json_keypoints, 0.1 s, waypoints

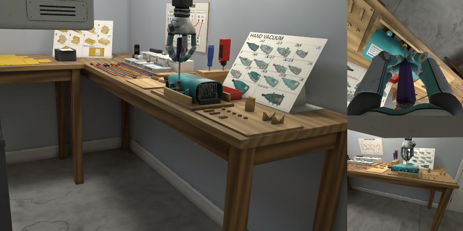R 597 270 1023, 3 5 -100, 23 97 5, 19, tips 0 -19 145, 19 -6 146, 11 14 145, -10 13 145, -16 -5 145. Base. Camera -69 -916 1179, 46 84 -27, 88 -47 4
{"arm": {"points": [594.1, 264.8, 1143.3, 592.8, 251.4, 1022.4, 601.9, 289.2, 1024.4], "thumb": [0.0, -19.0, 145.4], "index": [18.5, -6.0, 145.6], "middle": [10.5, 13.7, 144.9], "ring": [-9.7, 13.1, 144.6], "little": [-15.9, -5.4, 145.0]}, "base": [0.0, 0.0, 0.000]}

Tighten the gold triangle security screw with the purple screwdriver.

{"arm": {"points": [596.5, 264.3, 1141.4, 599.5, 258.8, 1020.9, 593.7, 282.0, 1022.1], "thumb": [2.0, 1.0, 133.4], "index": [-11.6, -5.7, 125.6], "middle": [1.3, -2.3, 134.6], "ring": [-2.7, 2.5, 137.8], "little": [5.1, -4.3, 132.0]}, "base": [-0.2, -0.4, 0.000]}
